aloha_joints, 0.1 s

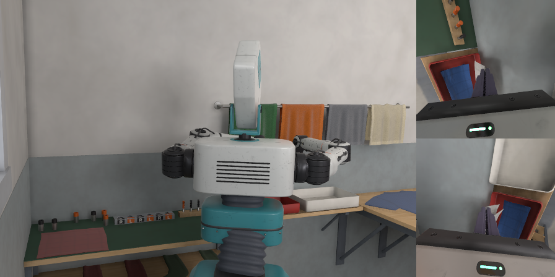R joints 93 30 -93 57 -86 51 -91, 749 -184 170, 56 29 -78, -69 -36 -63, 3. L joints 98 -4 -100 62 -117 87 4, 647 15 170, 56 29 -78, 69 35 63, 3. Torso joints 328. Base. Camera -1260 -23 609, 99 11 -13, 12 -99 2
[1.716, -0.069, -1.746, 1.075, -2.038, 1.520, 0.078, 0.02, 1.630, 0.520, -1.626, 0.993, -1.507, 0.893, -1.583, 0.02, 0.328, 0.000, 0.000, 0.000]

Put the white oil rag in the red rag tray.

[1.696, -0.075, -1.770, 1.025, -2.068, 1.477, 0.057, 0.00, 1.599, 0.461, -1.613, 0.900, -1.503, 0.854, -1.616, 0.03, 0.328, 0.000, 0.000, 0.000]
